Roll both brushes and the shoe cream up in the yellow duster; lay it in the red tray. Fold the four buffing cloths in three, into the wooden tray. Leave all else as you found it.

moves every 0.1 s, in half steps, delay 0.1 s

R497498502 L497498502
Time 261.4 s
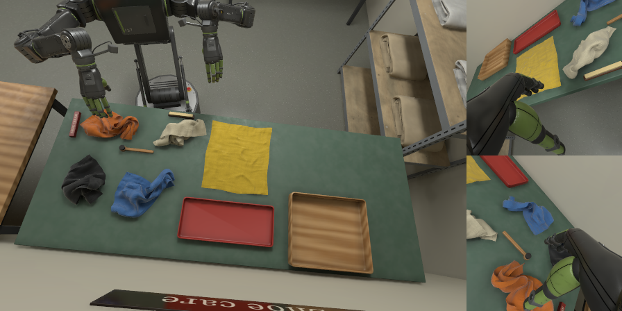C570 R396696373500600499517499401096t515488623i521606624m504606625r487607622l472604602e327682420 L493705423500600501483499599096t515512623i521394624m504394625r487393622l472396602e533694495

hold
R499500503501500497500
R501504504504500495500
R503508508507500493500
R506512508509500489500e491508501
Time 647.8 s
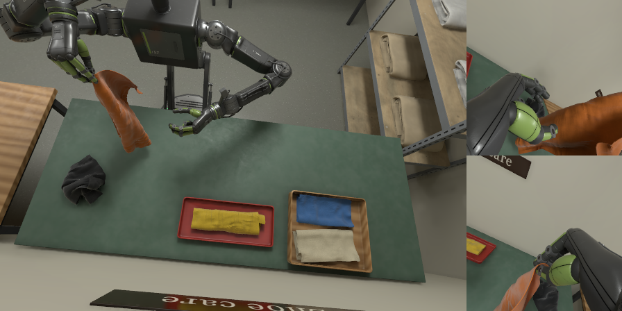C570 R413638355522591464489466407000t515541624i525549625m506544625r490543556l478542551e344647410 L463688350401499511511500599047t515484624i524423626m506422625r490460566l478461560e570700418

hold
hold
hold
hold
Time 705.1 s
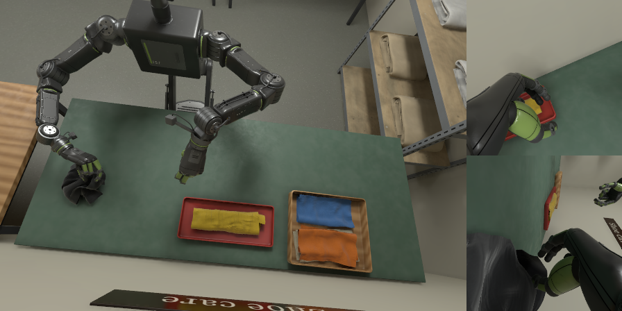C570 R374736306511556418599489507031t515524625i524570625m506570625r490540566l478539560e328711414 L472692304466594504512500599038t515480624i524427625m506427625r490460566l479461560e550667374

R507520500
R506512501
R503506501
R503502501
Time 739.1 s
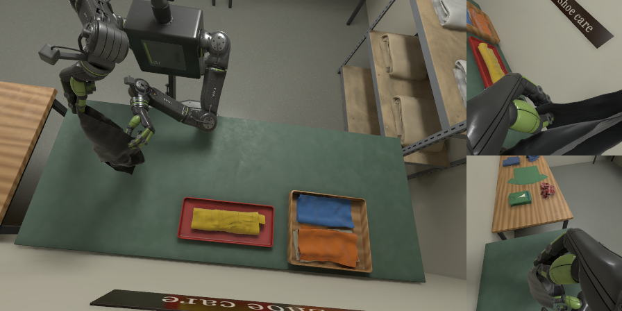C570 R412637329479581445418517555000t515543624i525550625m506548626r490543556l478542551e413620405 L428685325452505412412500548001t515462625i524447626m507445626r490460566l479461560e489726371

Lt500495500i499507499m500506500
Lt500494499m500506499
Lt500492499
Lt501482494i497509497m499508496r500500499l500500499
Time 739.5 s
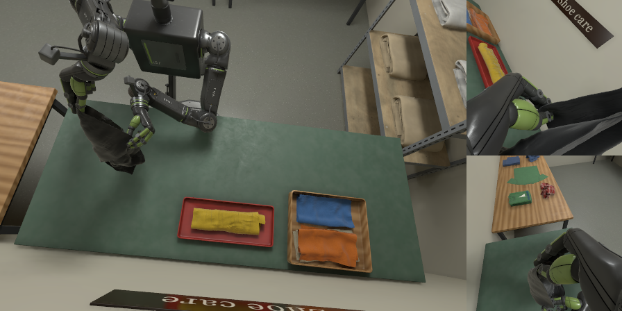C570 R412637329479581445418517555000t515543624i525550625m506548626r490543556l478542551e413620405 L428685325452505412412500548000t515462626i525449626m507450626r490460566l479461560e489726371

Lt503468485i494516493m498514491r500500497l500500497
Lt505457475i492523489m497520486
Lm497520487r500500497
Li490518491r500500497l501499498
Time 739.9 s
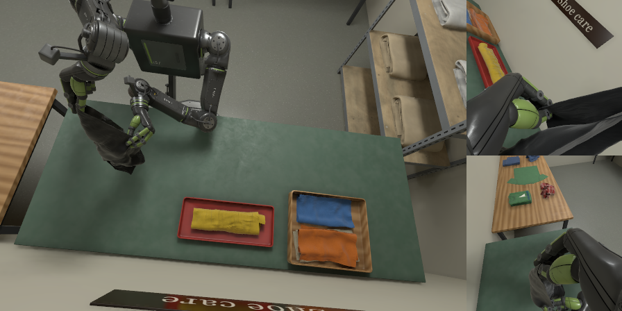C570 R412637329479581445418517555000t515543624i525550625m506548626r490543556l478542551e413620405 L428685325452505412412500548000t514457624i525452625m506451626r490460563l479461557e489726371

Li492519490l501499498
Lr500500497l501499498
Lr500500497l500500498
Ll500500498
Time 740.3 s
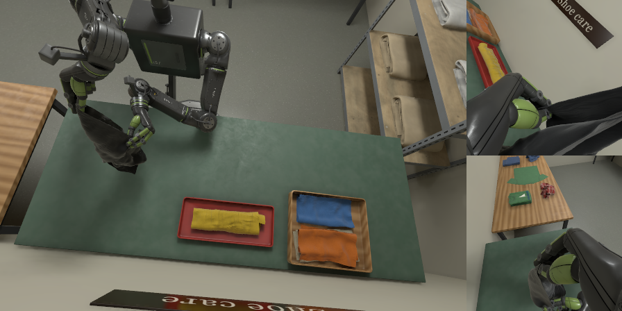C570 R412637329479581445418517555000t515543624i525550625m506548626r490543556l478542551e413620405 L428685325452505412412500548000t514457624i524452625m506451626r490460560l479460554e489726371

Lr500499497l500500498
Ll500499498
hold
Lr499499499l500499499
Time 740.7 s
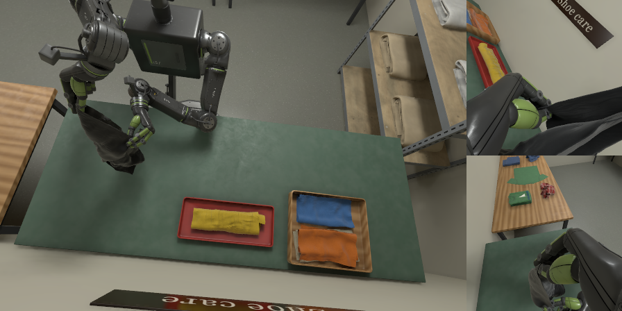C570 R412637329479581445418517555000t515543624i525550625m506548626r490543556l478542551e413620405 L428685325452505412412500548000t514457624i524452625m506451626r490459557l478459552e489726371

Ll500499499
Lr500499499
Lr500498499
hold
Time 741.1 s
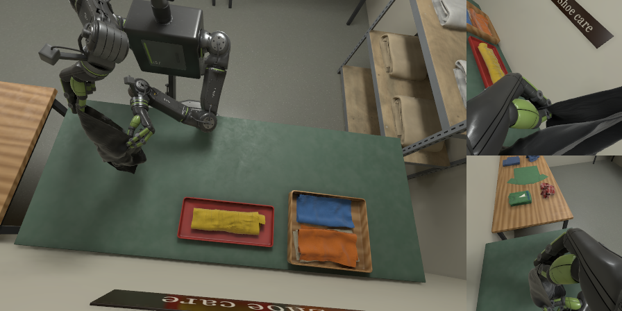C570 R412637329479581445418517555000t515543624i525550625m506548626r490543556l478542551e413620405 L428685325452505412412500548000t514457624i524452625m506451626r490458556l478458551e489726371

hold
hold
hold
R499498503502494499500 L501496502500504500500
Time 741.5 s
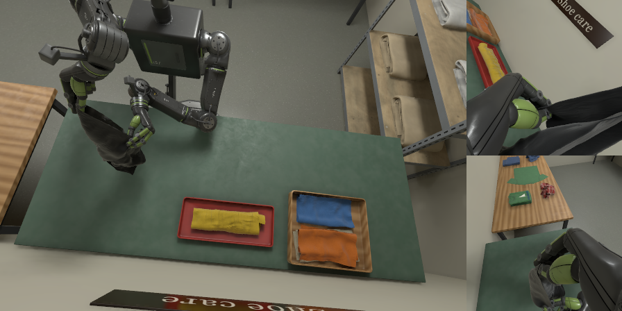C570 R412637329479581445418517555000t515543624i525550625m506548626r490543556l478542551e413620405 L428685325452505412412500548000t514457624i524452625m506451626r490457556l478458551e489726371

R501498504503486501500 L504496502500510500500
R500498507504478502500 L507494503502516499500
R500498507504474502500e466480518 L508492504502520499500
R499498506506472501500 L509490506501522497500
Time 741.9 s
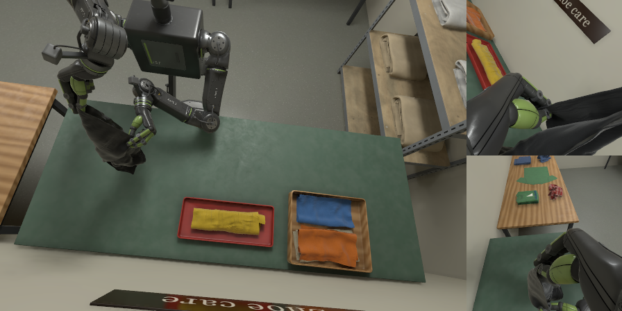C570 R412637330487583445411514543000t515543624i525550625m506548626r490543556l478542551e408617409 L429684325443506418418500557000t514457624i524451625m506451626r490457556l478458551e494727371

R499498506506470501500e455488509 L509492503501522497500
R501500504506470501500e452492504 L511494502502520496500
R499500503506470501500e452494501 L511492502502520496500
R501500504505470504500e457496501 L511490502502522499500
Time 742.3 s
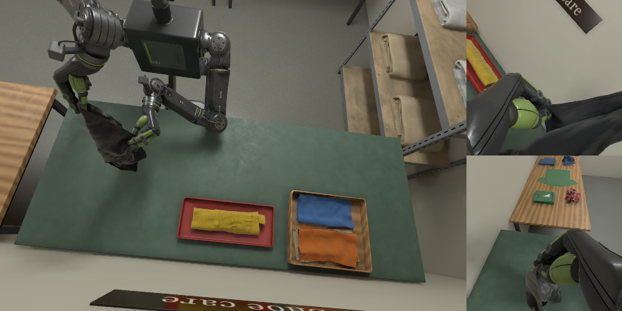C570 R413637330499585447403512521000t515543624i525550625m506549626r490543556l478542551e397614410 L430683325431509429428501570000t514457624i524451625m506450626r490457556l478458551e502728370

R502498506505470504500 L512492504502522499500
R501498504506470501500 L513492505501522497500
R501498504506470501500 L512490504501522497500
R502498503506472501500e465502502 L514490503503522498500e546490500
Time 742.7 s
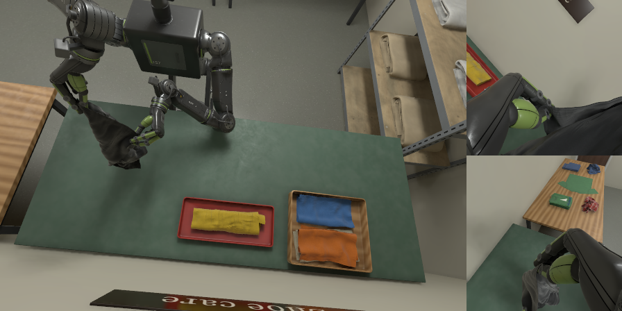C570 R413637331509587451400510499000t514543624i524549625m506549626r490543556l478542551e389614412 L433682326420511442441500581000t514456624i524451625m506450626r490457556l478458551e511728371

R502498503504472502500m497479486e461506496 L514490503502522496500e549488500
R501500504502470503500 L514490503502520496500e547490501
R502500506501470504500 L513490505501520494500e543488502
R503498508497470507500 L513490505501518494500e543484502
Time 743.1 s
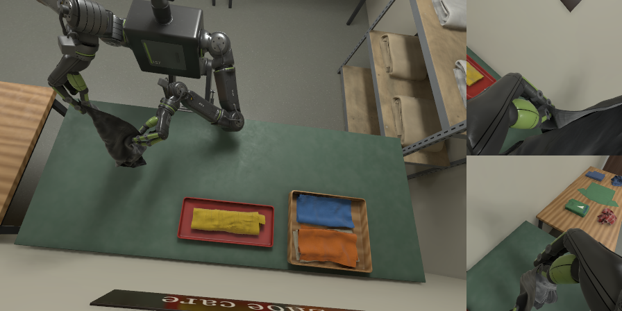C570 R414637332517588456403507477000t514543624i524549625m506549626r490543556l478542551e381614413 L435680327412515455455500589000t514456624i524451625m506450626r490457556l478458551e522725371

R503498508496472508500 L515490504500518493500e541482503
R503498505496472508500 L517490503502518492500e541482503
R503498505494470509500 L518492502502516492500e541480503
R503498505493470507500 L518492502502516492500
